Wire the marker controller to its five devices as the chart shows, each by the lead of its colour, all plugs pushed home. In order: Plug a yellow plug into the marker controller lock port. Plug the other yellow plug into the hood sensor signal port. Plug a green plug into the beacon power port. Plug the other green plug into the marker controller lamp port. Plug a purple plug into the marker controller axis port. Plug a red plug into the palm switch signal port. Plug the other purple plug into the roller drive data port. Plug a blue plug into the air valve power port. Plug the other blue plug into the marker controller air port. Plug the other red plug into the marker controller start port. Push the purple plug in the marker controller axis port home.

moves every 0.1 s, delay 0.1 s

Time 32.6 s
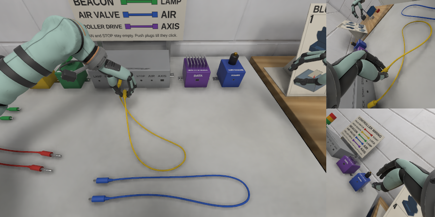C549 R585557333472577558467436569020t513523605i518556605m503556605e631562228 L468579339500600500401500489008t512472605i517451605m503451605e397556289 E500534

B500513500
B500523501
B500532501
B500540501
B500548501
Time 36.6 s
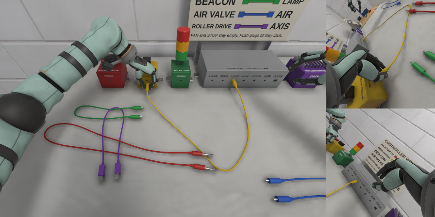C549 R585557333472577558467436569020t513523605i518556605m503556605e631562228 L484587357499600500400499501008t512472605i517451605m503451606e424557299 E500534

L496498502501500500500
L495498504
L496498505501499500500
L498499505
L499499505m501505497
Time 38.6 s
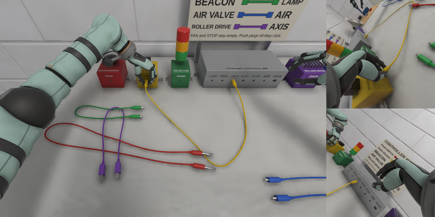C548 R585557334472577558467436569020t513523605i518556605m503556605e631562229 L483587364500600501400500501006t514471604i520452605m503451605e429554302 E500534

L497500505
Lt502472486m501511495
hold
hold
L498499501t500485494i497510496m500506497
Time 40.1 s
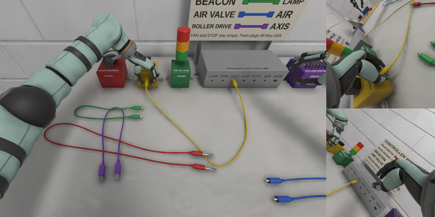C549 R585557333472577558467436569020t513523605i518556605m503556605e631562228 L483587364499600501400499501022t514478605i519444605m504442605e430554301 E500534

hold
L499498498m500502501
hold
Lm500503500
L499499498
R487501499498501499500 L499493496m500501500
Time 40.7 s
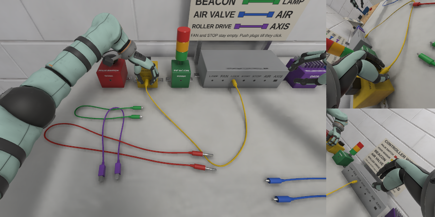C549 R585557333472577558467436569020t513523605i518556605m503556605e631562228 L483587364499600501400499500021t513477605i518444605m504443605e430554301 E500534

R466506501495504497500e501483517 L499481492
R452508502492505496500e497484532 L496474484500500499500
R448508502492506497500e493493541 L493474472500498498500
R449508502492506497500e487503548 L483477468500493495500
R449509501492506497500e479511555 L468480473500487491500
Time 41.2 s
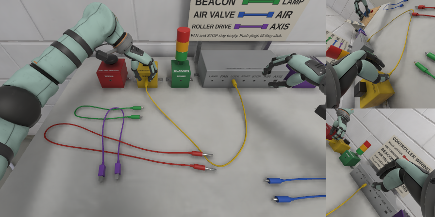C549 R568561335479583551470445578020t513523605i518556605m503556605e630556239 L482578357500600502400500499021t513477605i518444605m504444605e421553299 E500534

R448508502492506497500 L457481480500483488500
R447508502491506497500 L453483484501481487500
R447508502491505497500 L452483486502480487500
R449508502492505497500 L452483486504480487500
R450509502492506498500 L452484485505480488500
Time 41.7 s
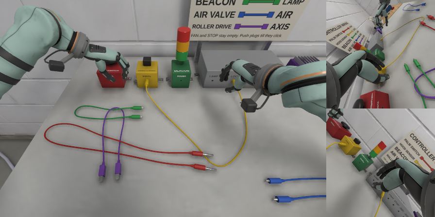C549 R540568336489592538477460589020t513523605i518556605m503556605e615562270 L461569347519598508407521468021t513477605i518444605m504444605e391557283 E500534

R450509502491506498500 L453484485505479488500
R450509502491506498500 L453484486506479488500
R450510502491506498500 L453484486508480489500
R451510502491506499500 L455485486509480491500
R451510502492505499500 L455485486509480491500
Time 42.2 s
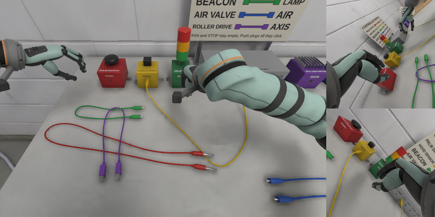C549 R513574338497597523486477596020t513523605i518556605m503556605e587561292 L436560341533589530433545440021t513477605i518444605m504444605e370557256 E500534

R452510503492505500500 L456484485510480492500e487497452
R452510503491506500500 L457484486510480493500e492507458
R452510503491506500500 L466488489508484495500e496511469
R452510503492506501500 L484494494504492498500
R464507502494505501500
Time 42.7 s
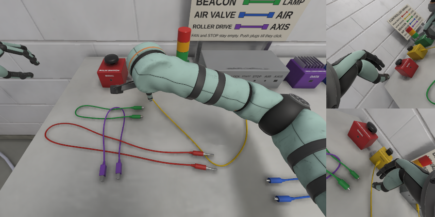C549 R486580340501600506497494600020t513523605i518556605m503556605e557558300 L413552335529577556464563432021t513477605i518444605m504444605e363557231 E500534

R485503500497502501500
L501498499
hold
R502498499
hold
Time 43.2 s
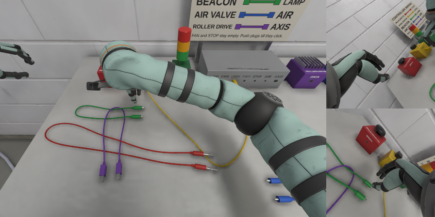C549 R476583340500600500501500600020t513523605i518556605m503556605e547557299 L412552335528577557466564431021t513477605i518444605m504444605e363557230 E500534

hold
L502498499
L503498499
R501498499
hold
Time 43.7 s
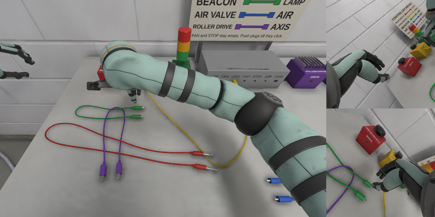C549 R476583340500600500501500600020t513523605i518556605m503556605e547557299 L412552335528577557466564431021t513477605i518444605m504444605e363557230 E500534

hold
hold
Le503516507
Le507532512
Le510536516
Le512535517
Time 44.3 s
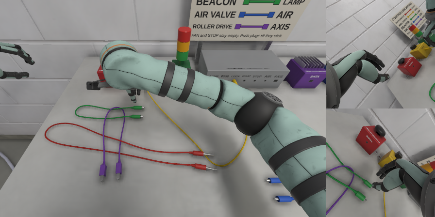C549 R476583340500600500501500600020t513523605i518556605m503556605e547557300 L412552335528577557466564431021t513477605i518444605m504444605e365564233 E500534

Le510524513
hold
hold
hold
hold
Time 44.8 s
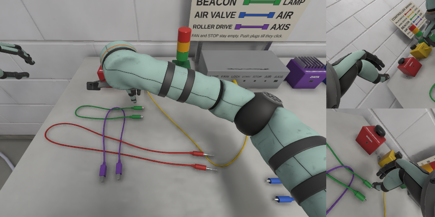C549 R476583340500600500501500600020t513523605i518556605m503556605e547557299 L412552335528577557466564431021t513477605i518444605m504444605e368573237 E500534

R500515500
R500529500
R501525499
R501516498
R500511498
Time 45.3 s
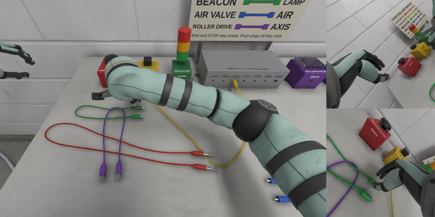C549 R476592341500600500501500600020t513523605i518556605m503556605e547562298 L412552335528577557466564431021t513477605i518444605m504444605e368573237 E500534

R501509499
R501505499
hold
R501501499
hold
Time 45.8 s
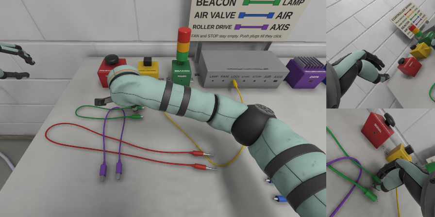C549 R475596341500600500501500600020t513523605i518556605m503556605e547564298 L412552335528577557466564431021t513477605i518444605m504444605e368573238 E500534

Rt500503500i500497500m500497500
R501500499t500505500i500495500m500495500
Ri500495500m500495500
Rt500506500i500494500m500494500
Rt500507500i500494500m500494500
Rt500507500i500494500m500494500
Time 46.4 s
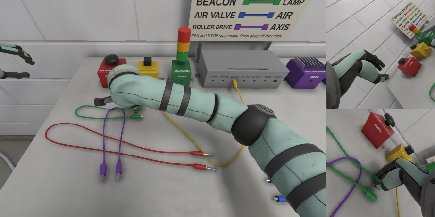C549 R475596341500600500501500600012t512525605i518551606m503550606e547564298 L412552335528577557466564431021t513477605i518444605m504444605e368573238 E500534

Rt500505498i500498499m500499499
Rt501509497i500496498m500498498
Rt501514495i499494497m500497498
Rt502516495i499492497m500496498
R502497499
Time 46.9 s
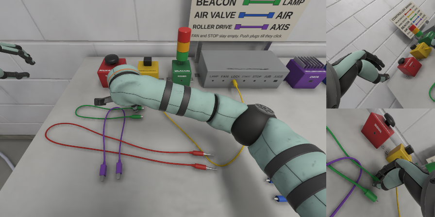C549 R475596341500600500501500600008t512526605i518548605m503548605e547564298 L412552335528577557466564431021t513477605i518444605m504444605e368573238 E500534

R502485499500499500500
R504472500500497500500
R513472500500487500500t501514495
R522480501500477500500
R526488503500473501500 L502498499
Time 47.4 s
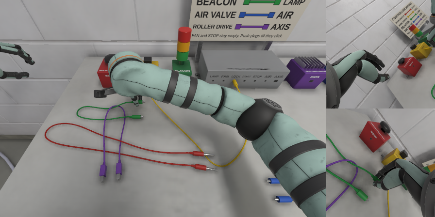C549 R478588341500600500492500600008t513527605i517548605m503548605e551561299 L412552335529577557466564431021t513477605i518444605m504444605e369573237 E500534

R527493504500472501500
R527495503500472500500
R526496503500471500500
R526496503500471500500
R527495503500472500500
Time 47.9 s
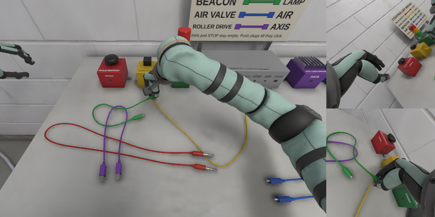C549 R491584343500600500442500582008t513528604i517548605m503548605e570564297 L412552335528577557466564431021t513477605i518444605m504444605e368573237 E500534

R527495503500472500500
R527496503499472500500e511505496
R527496503499471500500
R526496504500471500500
R526498506500472500500
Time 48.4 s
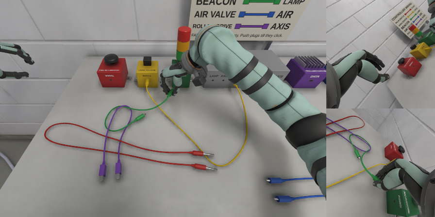C549 R506582345500600500408500540007t513528604i517548605m503548605e579566294 L412552335528577557466564431021t513477605i518444605m504444605e368573237 E500534

R525501509500473500500
R517507515500482500500
R508513519500491499500
R504511519
R501506516501499499500
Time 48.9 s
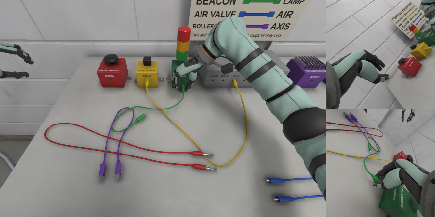C549 R516585352499600499400499502007t513528604i517548605m503548605e576564296 L412552335528577557466564431021t513477605i518444605m504444605e368573237 E500534

R501502509
hold
Rt500513496i500491497m501495498
hold
R500498500
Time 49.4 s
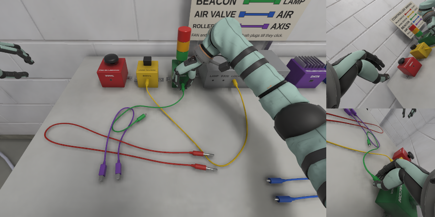C549 R516587357500600500400500500007t512528604i518548606m503548605e572563297 L412552335528577557466564431021t513477605i518444605m504444605e368573237 E500534

R500498502
R500498505499499500500
R499498506499498500500
R499498506499498500500
R500499505
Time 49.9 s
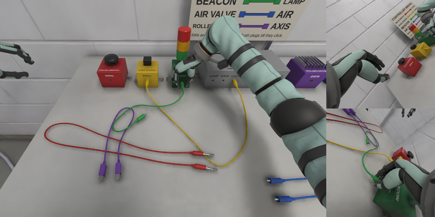C549 R515587359500600499400500499008t512527605i518548606m504548606e568560298 L412552335528577557466564431021t513477605i518444605m504444605e368573237 E500534

R501498504
R502499503
R501499502
hold
R501498501
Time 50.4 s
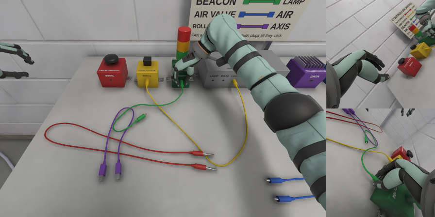C549 R515587362500600498400500498008t513527605i518548606m504548605e564557300 L412552335528577557466564431021t513477605i518444605m504444605e368573237 E500534

hold
hold
R502499500t499517494i499489495m500494497
Rt501525490i498483492m500491496
R502499501t501529487i498481490m500490495
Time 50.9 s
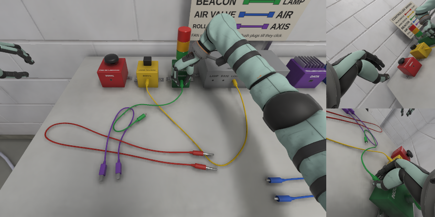C549 R515587362500600498400500498007t514527605i519548606m504548605e564557300 L412552335528577557466564431021t513477605i518444605m504444605e368573237 E500534

R502499502
R502499503
R503499505i499480491
R504499507
R504499508501500500500
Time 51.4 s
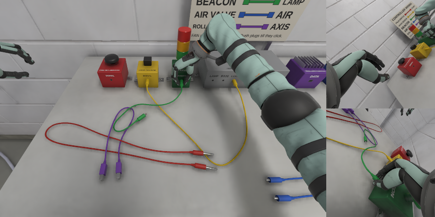C549 R516587364500600498400500498006t515529604i517549605m504548605e562556301 L412552335528577557466564431021t513477605i518444605m504444605e368573238 E500534

Rt499527487i500479489m500489494
Rt501529486i500480490m500490495
hold
hold
R503499502t500522490i499485493m500492496
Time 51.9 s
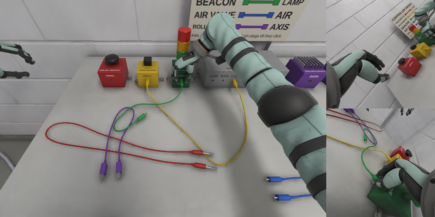C548 R516587365500600499400500497006t517529604i518549606m504548605e560554301 L412552335528577557466564431021t513477605i518444605m504444605e368573239 E500534

R502499500499501500500t499508498i499495498m500497499
R501499499t499499500i499500500m499500500
R500499498t499499500i499501500m499501500
Rt499499500i499502500m499502500
Rt500498500i500502500m500503500
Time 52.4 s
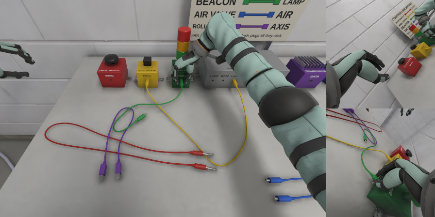C549 R515587365500600498400500497010t517527605i518550606m504549606e560554301 L412552335528577557466564431021t513477605i518444605m504444605e368573238 E500534

Rt499495500i500506500m500507500
Rt498494499m500508499
Rt497497499m499508499
R501498498m499506500
R501495497
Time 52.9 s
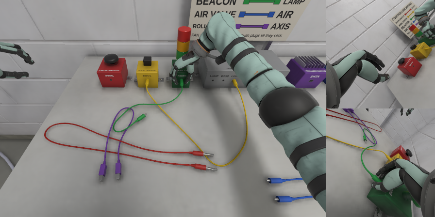C549 R515587364500600498400500497021t515522604i518556606m504556604e560555300 L412552335528577557466564431021t513477605i518444605m504444605e368573237 E500534

R501485494i499500500m499503501
R500476487m499501500
R498474473500502501500m500498500
R493480463500506500500m500497500
R480492462500514500500m500497500
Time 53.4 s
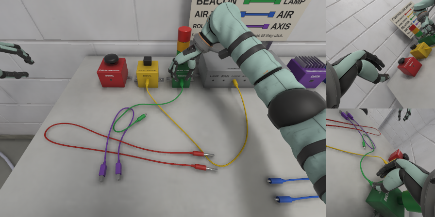C549 R515579358500600498400500499023t513522604i517557606m503560605e568556299 L412552334529577557466564431021t513477605i518444605m504444605e368573237 E500534

R468501466500521501500m500498500
R462505469500525501500
R461505471500526501500
R461506471500525501500
R461506471500525501500e483504502
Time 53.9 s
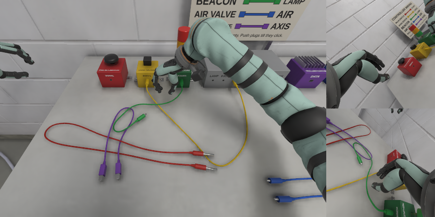C549 R498579341500600500407500537022t513522604i517557606m503557605e575564296 L412552335529577557466564431021t513477605i518444605m504444605e368573237 E500534

R461506471500526501500e476501504
R466504474500523501500e475497505
R481502485500513501500
hold
hold
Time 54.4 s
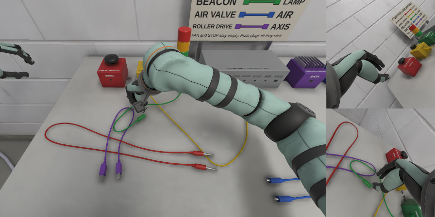C549 R480583329500600500429500571022t513522604i517557606m503556605e566563298 L412552335529577557466564431021t513477605i518444605m504444605e369573237 E500534

hold
hold
R500515498500500499500t499499500i500499499m500499500
R501531498t500501500i500497499
R501530499t500505499i500495498m500498499
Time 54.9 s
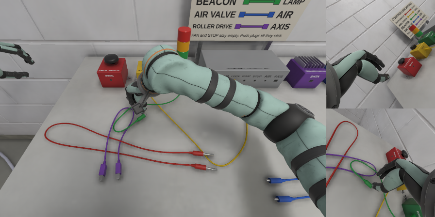C549 R479586329500600500429500571021t513522604i517556606m503556605e565565298 L412552335528577557466564431021t513477605i518444605m504444605e368573237 E500534

R501521499t500500501i501500500m501500500
R501509499t500503500i500498500m500498500
R501502498t500507498i500496499m500497499
Rt500499500i500502500m500501500
Rt500502501i500498501m500496501
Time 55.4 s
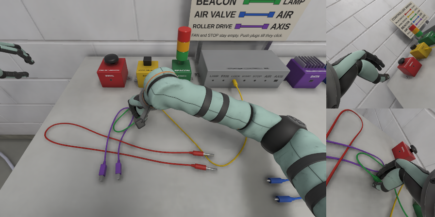C549 R479596328500600500429500571014t513526604i518552604m503554605e566571296 L412552335528577557466564431021t513477605i518444605m504444605e368573237 E500534

Rt500496501i500504501m500497501
Rm500496501
Rm500495500
Rm500495500
Rm500495500
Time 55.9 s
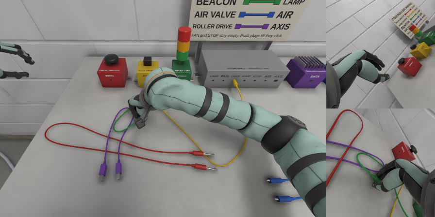C549 R479596328500600500429500571015t513524604i518555605m504550605e566571296 L412552335528577557466564431021t513477605i518444605m504444605e368573237 E500534

Rm500495500
Rt500502500m500500499
Rt500507498i500497499m500500499
Rt500512497i500494499m500499499
Rt500512497i500493499m500497499
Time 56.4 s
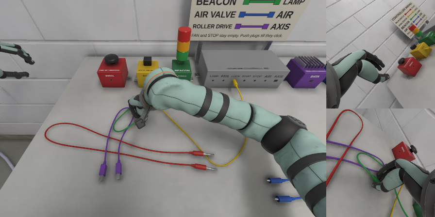C549 R479596328500600500429500571014t513524604i518555605m503546605e566571296 L412552335528577557466564431021t513477605i518444605m504444605e368573237 E500534

Rt500509498i500495499m500495498
Rm500494498
Rt499509498i500496499m501493498
hold
R502491499t499510497
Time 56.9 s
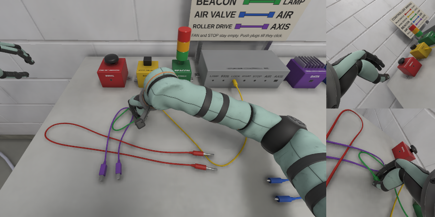C549 R479596328500600500429500571008t514527604i518551604m503546605e566571296 L412552335528577557466564431021t513477605i518444605m504444605e368573237 E500534

R502478499
R510472502500497500500
R524476505500492500500
R536484508500488500500
R544491511500486500500e532503491
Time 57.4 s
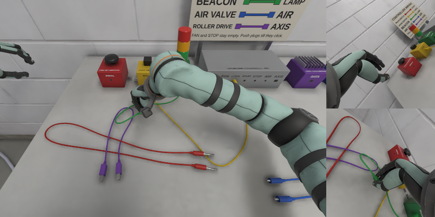C549 R483588329500600500427500568008t514527604i518550605m504546606e570566297 L412552335529577557466564431021t513477605i518444605m504444605e368573237 E500534

R546495512499485500500e531506489
R546496511499484500500e528504489
R546495511500485500500
R546495512500485500500
R546496512500485500500
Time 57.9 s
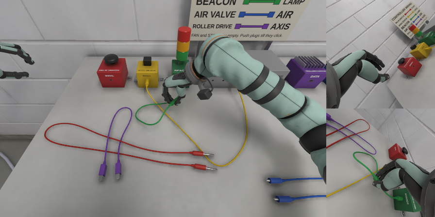C549 R508584336500600500410500543008t514527604i518550605m504546606e587567291 L412552335528577557466564431021t513477605i518444605m504444605e368573237 E500534

R546496511500485500500
R546495511500485500500
R546495512500485499500m500493496
R544498513500485499500
R538501515499487500500
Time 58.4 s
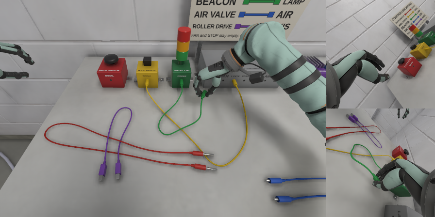C549 R533582343499600501401499515008t514527604i518550605m504546606e596564286 L412552335528577557466564431021t513477605i518444605m504444605e368573237 E500534

R528506518499491500500
R514511520500496499500
R504512519
R500508517
R499504512501500499500
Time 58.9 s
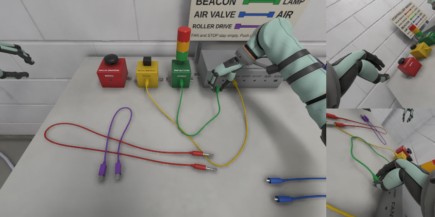C549 R546586353499600499400499501008t514527604i518550605m504546606e592562290 L412552335528577557466564431021t513477605i518444605m504444605e368573237 E500534

hold
R500499500
hold
hold
R491498489
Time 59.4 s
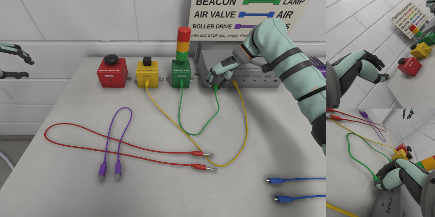C549 R546588357500600500400500501008t514527604i518550605m504546606e589561292 L412552335528577557466564431021t513477605i518444605m504444605e368573237 E500534

R482498479
R482501478
R485505481500500500500e501513495
R491509489e498513497
R496512496
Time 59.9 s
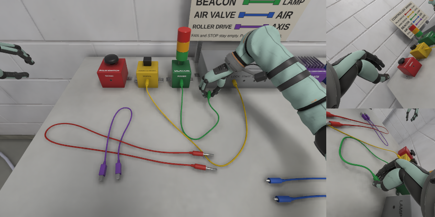C549 R538589348500600501400500501008t514527604i518550605m504546606e592566289 L412552335528577557466564431021t513477605i518444605m504444605e368573237 E500534

R499513498
R501511499t499507498m500494497
R501507498t500502499i500499499m500498499
Rt500499500i500501500m500501500
Rt500499500i500502500m500502500
